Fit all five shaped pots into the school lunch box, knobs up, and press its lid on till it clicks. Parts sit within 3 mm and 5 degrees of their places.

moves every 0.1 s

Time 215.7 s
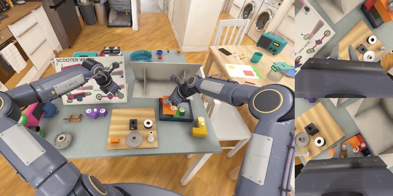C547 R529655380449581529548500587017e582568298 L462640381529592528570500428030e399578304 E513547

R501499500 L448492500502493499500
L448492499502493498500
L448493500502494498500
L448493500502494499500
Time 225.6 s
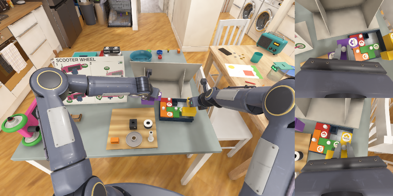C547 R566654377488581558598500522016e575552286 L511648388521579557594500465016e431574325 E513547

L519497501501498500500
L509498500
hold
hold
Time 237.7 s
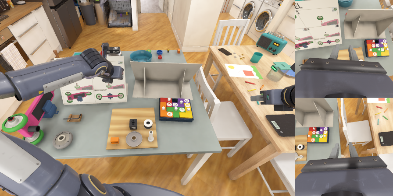C547 R611605340499577564600500501030e584536233 L466610381512577563598500481030e411550284 E513547

B500501500
B499505501
B497510503
B495514504
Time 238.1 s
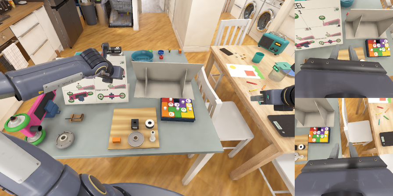C547 R611606340499577564600500501030e584536232 L466610381512577563598500482030e412550284 E513547

B494519505
B492524506
B491530508
L498500499500499500500 B489534509
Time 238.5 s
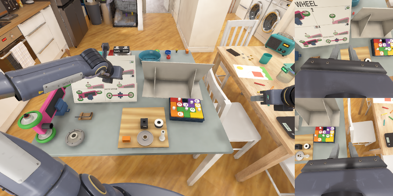C547 R611606340499577564600500501030e585536232 L466610381512577563598500482030e413550284 E513547

B488538510
B487542511
B486546512
B484549513
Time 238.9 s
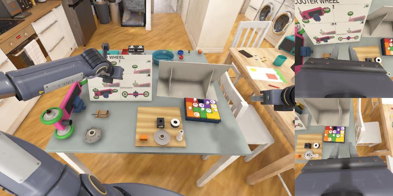C547 R611606340499577564600500501030e586536232 L466611381511577563598500482030e414550284 E513547

B483554514
B482556515
B481560516
B480562516
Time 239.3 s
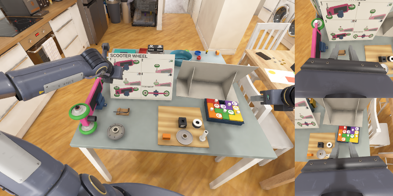C547 R611606340499577564600500501030e587536232 L466610381511577563598500482030e415550285 E513547

B479564517
B479564517
B478568518
B478569518
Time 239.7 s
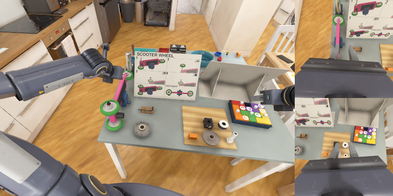C547 R611606340499577564600500501030e588536232 L466611381511577563598500482030e416550285 E513547

B477570519
B478569518
B478569518
B478568518
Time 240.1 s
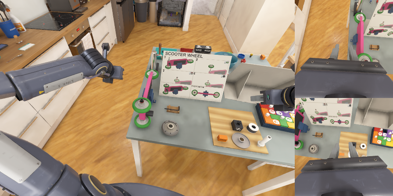C547 R611605340499577564600500501030e588536232 L466611381511577563598500482030e416550285 E513547

B478568518
B478567518
B478566518
B479565517
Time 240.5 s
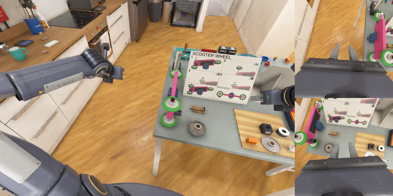C547 R611605340499577564600500501030e588536232 L466611381511577563598500482030e416550285 E513547

B480563516
B480561516
B482557515
B482556515
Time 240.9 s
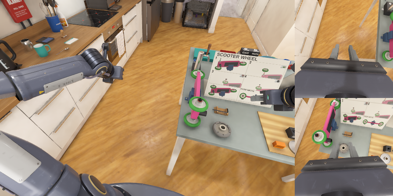C547 R611605340499577564600500501030e587536233 L466611381511577563598500482030e415550285 E513547

B483553514
B485549513
B486545512
B487541511
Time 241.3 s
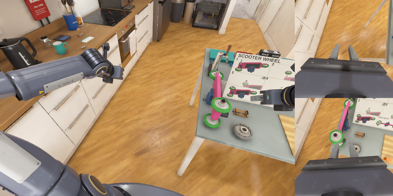C547 R612605340499577564600500501030e587536232 L466611381511577563598500482030e415550284 E513547

B489535509
B490531508
B491527507
B493523506
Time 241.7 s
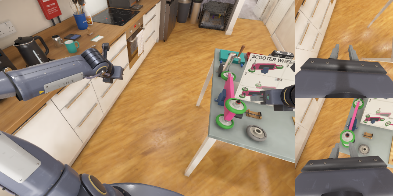C547 R612605340499577564600500501030e586536233 L466611381511577563598500482030e413550284 E513547

B495518505
B496513504
B497508502
hold
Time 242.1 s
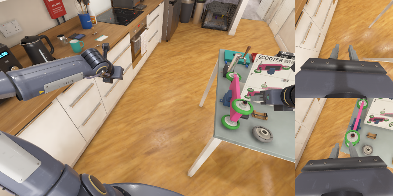C547 R612605340499577564600500501030e584536233 L466611381511577563598500482030e412550284 E513547

hold
hold
hold
hold
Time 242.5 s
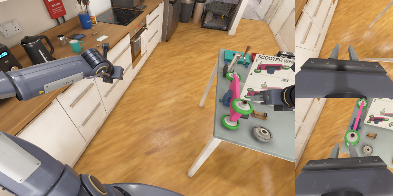C547 R611605340499577564600500501030e584536233 L466611381511577563598500482030e411550284 E513547

hold
B502502498
B505505494
B509508490
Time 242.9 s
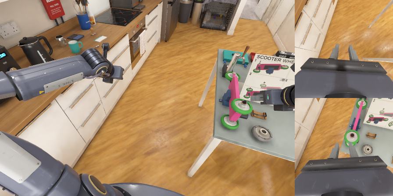C547 R611605340499577564600500501030e584536233 L466610381511577563598500482030e411550284 E513547

B512511486
B516515482
B520518478
B523521475
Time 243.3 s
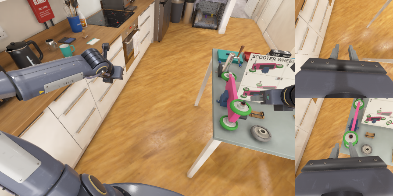C547 R612605340499577564600500501030e585536232 L466611381511577563598500482030e412550282 E513547

B526523471
B529526467
B533529464
B536532461
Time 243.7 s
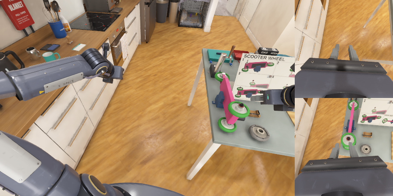C547 R611605340499577564600500501030e585536232 L466610381511577563598500482030e412550281 E513547

B539534457
B541536454
B543538452
B546540450
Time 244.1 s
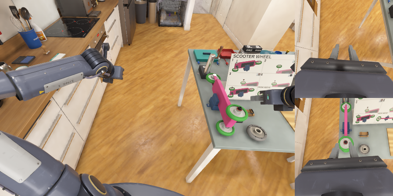C547 R611605340499577564600500501030e586536232 L466610381511577563598500482030e412550280 E513547

B548542447
B549542446
B552544444
B553545443
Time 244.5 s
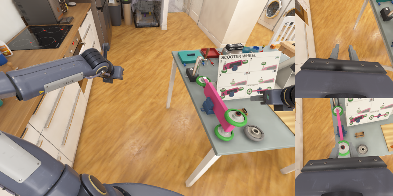C547 R611605340499577564600500501030e586536232 L466610381511577563598500482030e412550279 E513547

B555547440
B555546441
B555547440
B556548438
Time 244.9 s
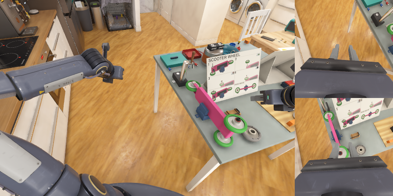C547 R612605340499577564600500501030e586536231 L466611381511577563598500482030e412550279 E513547

B555547440
B556547440
B556548439
B555547440
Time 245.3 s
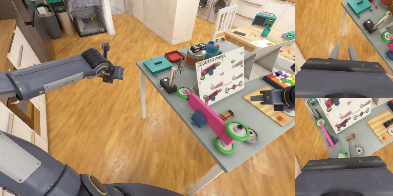C547 R612605340499577564600500501030e586536231 L466611381511577563598500482030e413550279 E513547

B554546441
B553545443
B552544444
B550543445
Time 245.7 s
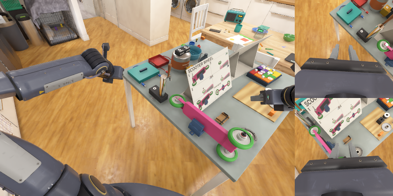C547 R612605340499577564600500501030e586536231 L466611381511577563598500482030e413550279 E513547

B548541448
B544538452
B542537453
B540535455
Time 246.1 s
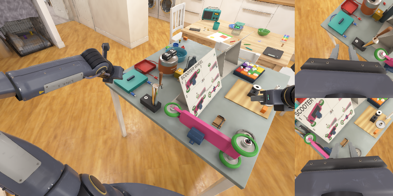C547 R611605340499577564600500501030e585536232 L466610381511577563598500482030e412550280 E513547

B538533458
B535531462
B532529465
B528525469
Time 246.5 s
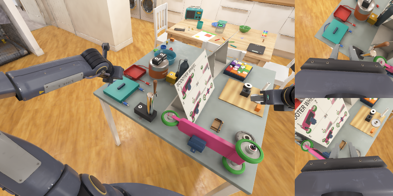C547 R612605340499577564600500501030e585536231 L466611381511577563598500482030e412550281 E513547

B524522473
B521519476
B518516479
B515513484
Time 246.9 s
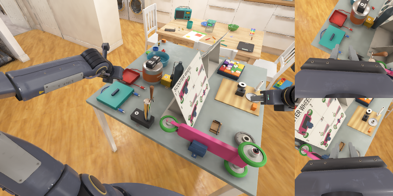C547 R612605340499577564600500501030e585536232 L466611381511577563598500482030e412550282 E513547

B511510488
B507507492
B503503496
hold
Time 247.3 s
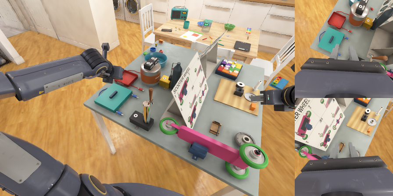C547 R612605339499577564600500501030e584536232 L466611381511577563598500482030e412550283 E513547

hold
hold
hold
L496506503500501500507
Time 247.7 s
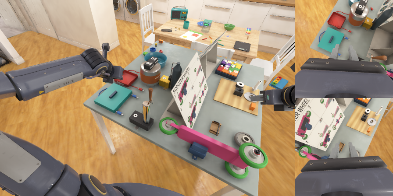C547 R611605340499577564600500501030e584536233 L466611381511577563598500482030e412550284 E513547

L493513507500503500500
L488523512500505500500
L484530516500507500500
L482536520500508500500
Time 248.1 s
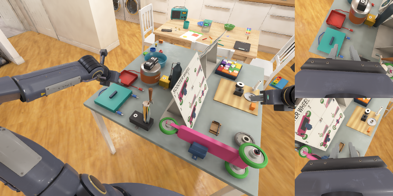C547 R611605340499577564600500501030e584536233 L461622388517577562596500474037e406557289 E513547

L479540522500508500500
L479540522499508500500
L479540522499509500500
L479541522500509500500
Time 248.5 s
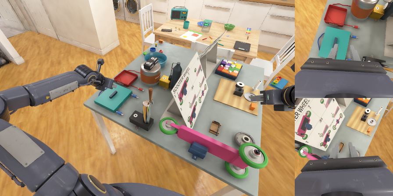C547 R611605340499577564600500501030e584536233 L451641398525578558592500461037e398574299 E513547

L480540522500508500500
L482541522500508501500
L485541522500507501500
L493538521500505500500
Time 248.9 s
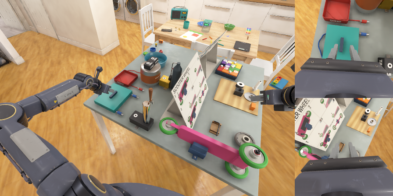C547 R612605340499577564600500501030e584536232 L444659409531578554587500451037e393594307 E513547

L501531517501503500500
L504524512
L504514508
L502507504
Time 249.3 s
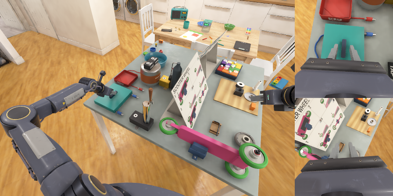C547 R611605340499577564600500501030e584536232 L446669414532578554586500449037e395604313 E513547

hold
hold
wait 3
L501498499
hold
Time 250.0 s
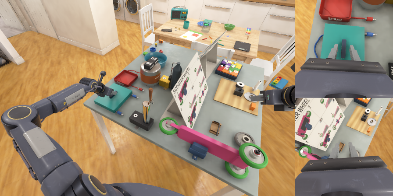C547 R611605340499577564600500501030e584536232 L446669414532578554586500449037e396604313 E513547

hold
hold
L501505500
L501512501499500500500
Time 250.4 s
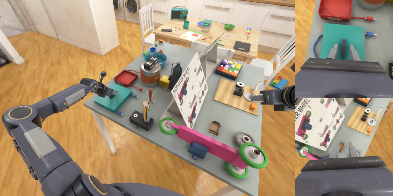C547 R611605340499577564600500501030e584536232 L446671414532578554586500449037e396604313 E513547

L501512501
L500508500
L500504499
hold
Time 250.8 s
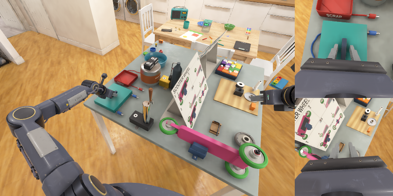C547 R611605340499577564600500501030e584536232 L446674415532578554586500449037e396607315 E513547

hold
L500498499500500500463
hold
hold
hold
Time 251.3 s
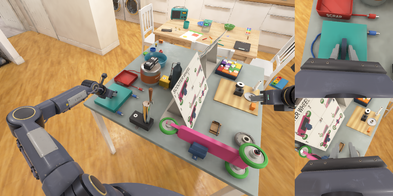C547 R611605340499577564600500501030e584536232 L446674415532578553586500449021e396607315 E513547

hold
hold
hold
hold
L500491499
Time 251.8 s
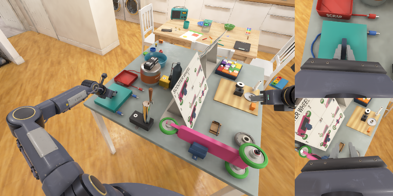C547 R611605340499577564600500501030e584536232 L446674415532578553586500449015e396607314 E513547

L500481499
L501468499
L502458499
L502451497e501480496
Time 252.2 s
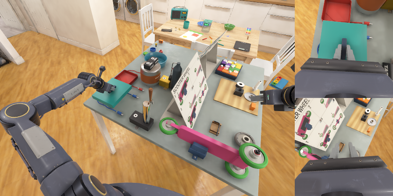C547 R611605340499577564600500501030e584536232 L446659415532578553586500449015e397600313 E513547

L504447495501501500500
L508448490501503500500
L513448485500505500500
L518451480500507500500
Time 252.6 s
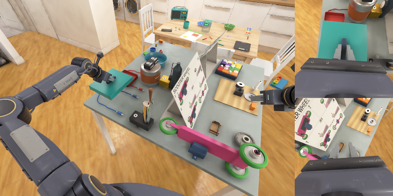C547 R611605340499577564600500501030e584536232 L451636410534578552583500445015e397589309 E513547

L521454477500508500500
L522455475500508500500
L523455474500509499500
L523455474500509499500
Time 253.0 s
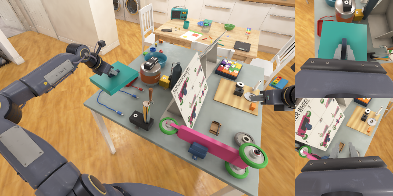C547 R611605340499577564600500501030e584536232 L460617399541578547575500434015e397580304 E513547

L523456474500509500500
L523456474500509500500
L523456474500508500500
L521460477500508500500
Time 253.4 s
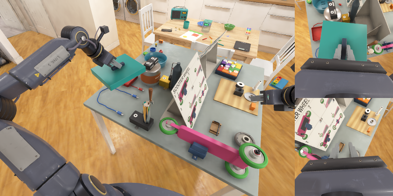C547 R611605340499577564600500501030e584536233 L470598388546578542566500425015e400572301 E513547

L517466480500507500500
L512475485500505500500
L508483490500503500500
L504491495
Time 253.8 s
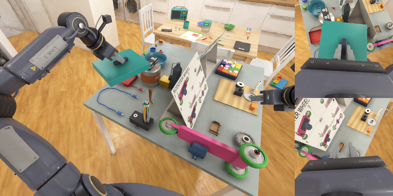C547 R611605340499577564600500501030e584536233 L475588383549578538561500421015e403568300 E513547

hold
L500499498501500499500
hold
hold
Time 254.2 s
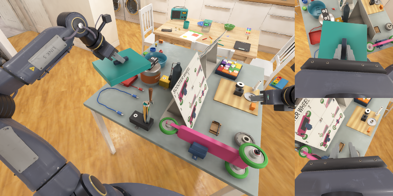C547 R611605340499577564600500501030e584536233 L475588383550578539561500421015e403568299 E513547

L500499499
hold
B499499500
B497495498
B493490497
B489485495
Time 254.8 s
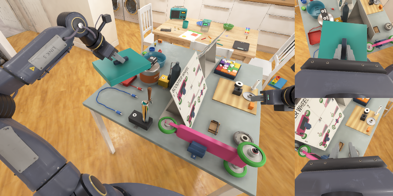C547 R612605339500577564600500501030e584536232 L475588382550578539561500421015e403568299 E513547

B485479494
B483474492
B479469491
B475465489
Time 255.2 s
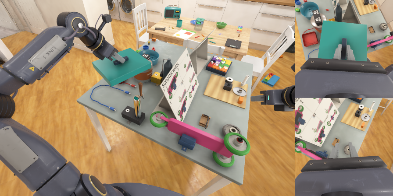C547 R612605339499577564600500501030e584536232 L475588382550578539561500421015e403568299 E513547

B473461488
B470457487
B467454486
B466451485
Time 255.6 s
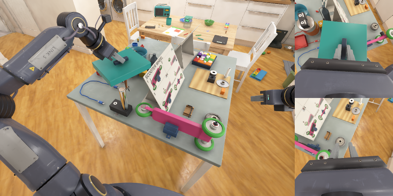C547 R611605340499577564600500501030e584536232 L475588382550578539561500421015e402568299 E513547

B463447484
B461445483
B461445483
B460443483
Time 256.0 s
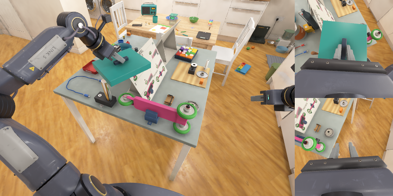C547 R611605340499577564600500501030e584536232 L475588382550578539561500421015e403568299 E513547

B459442482
B459443482
B459442482
B458441482
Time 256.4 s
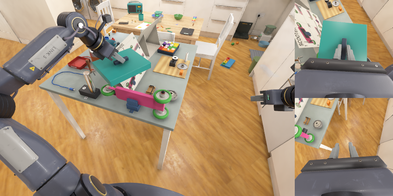C547 R612605340499577564600500501030e584536232 L475588383550578539561500421015e403568299 E513547

B459442483
B460443483
B462446483
B464449484
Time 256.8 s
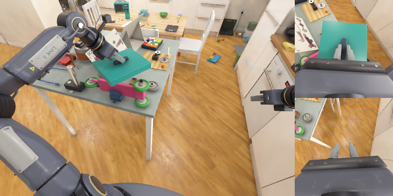C547 R611605340499577564600500501030e584536233 L475588383550578539561500421015e402568300 E513547

B466451485
B469455486
B471460488
B473462489
